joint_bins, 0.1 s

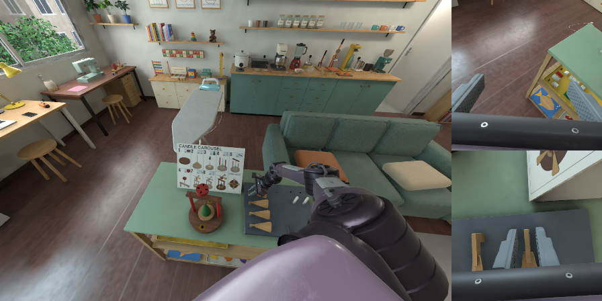R joints 30 51 -64 38 -38 27 -161, 459 -452 40, 31 39 -87, 78 -62 0, 23. L joints -1 113 -111 141 74 1 -112, 240 398 347, 83 -2 -56, 7 -99 13, 110. Torso joints 917. Base. Head -34 43. Camera 137 -32 873, 60 -42 -69, -56 -83 1

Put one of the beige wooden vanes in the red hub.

128 128 128 128 128 128 128 7 128 128 128 128 128 128 128 255 128 128 128 128 128 128
